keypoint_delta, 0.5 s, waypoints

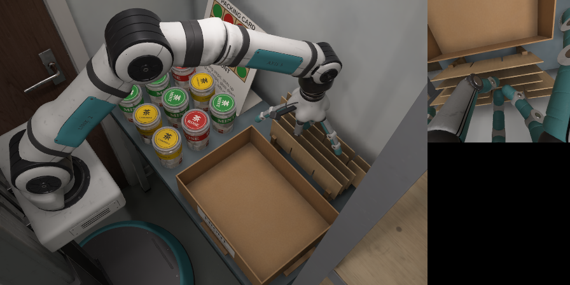R 217 901 594, 0 100 0, 46 0 89, 9, tips 0 -12 147, 111 -36 129, 8 10 147, -8 10 147, -111 -36 129. Base. Camera 1155, -2 85 52, 100 2 0

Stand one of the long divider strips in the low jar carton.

R572552532494500512506500490i500500500m500500500r500500500l500500500 B500500500
